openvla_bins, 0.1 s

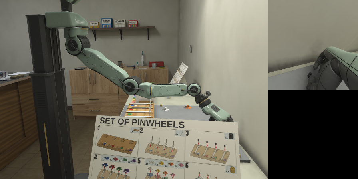R 457 222 1097, 23 93 29, 60 10 -79, 12, tips 22 35 129, 24 78 130, 8 53 89, -14 49 79. Base. Camera 498, -2 -97 -22

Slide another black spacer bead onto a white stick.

129 131 130 128 128 128 24 128 128 128 128 129 128 128 128 128 128 128 128 128 128 128
